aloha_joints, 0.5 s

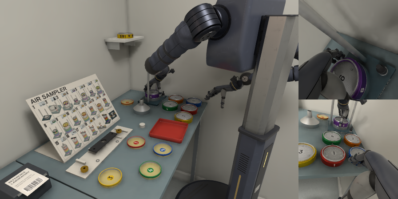R joints -59 13 -7 132 15 -25 12, 213 -142 87, 12 37 -92, 99 -2 12, 96, tips 15 -12 123, 21 106 124, 4 106 125, -13 107 122, -28 104 102. L joints 53 4 -82 57 20 -60 71, 617 -5 51, -3 3 -100, -100 -4 3, 96, tips 16 8 123, 21 -120 115, 4 -123 114, -13 -120 113, -28 -113 96. Torso joints 845. Camera -404 827 572, 73 -56 -40, -61 -79 -1
[0.918, 0.074, -1.431, 0.987, 0.353, -1.039, 1.234, 1.00, 0.016, 0.008, 0.123, 0.021, -0.120, 0.115, 0.004, -0.123, 0.114, -0.013, -0.120, 0.113, -0.028, -0.113, 0.096, -1.023, 0.228, -0.118, 2.306, 0.255, -0.440, 0.212, 1.00, 0.015, -0.012, 0.123, 0.021, 0.106, 0.124, 0.004, 0.106, 0.125, -0.013, 0.107, 0.122, -0.028, 0.104, 0.102, 0.845]

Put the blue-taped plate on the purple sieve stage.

[0.929, 0.089, -1.421, 1.031, 0.361, -1.072, 1.229, 1.00, 0.014, 0.029, 0.112, 0.021, -0.124, 0.112, 0.004, -0.124, 0.113, -0.012, -0.125, 0.110, -0.029, -0.121, 0.088, -1.024, 0.228, -0.119, 2.306, 0.255, -0.439, 0.212, 1.00, 0.015, -0.012, 0.123, 0.021, 0.106, 0.124, 0.004, 0.106, 0.125, -0.013, 0.107, 0.122, -0.028, 0.104, 0.102, 0.845]
